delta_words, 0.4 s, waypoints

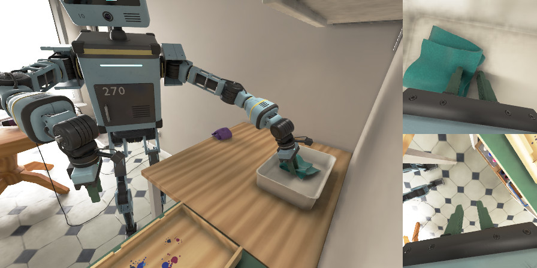R -300 394 426, -2 100 9, 30 9 -95, 28. L 431 478 694, 42 90 -9, -63 23 -74, 31. Base. Camera 510, 1 41 91, 100 -2 0

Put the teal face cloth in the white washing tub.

R right 0 L left 1 up 55 near 1 tipaway 0 open 3 B500500500
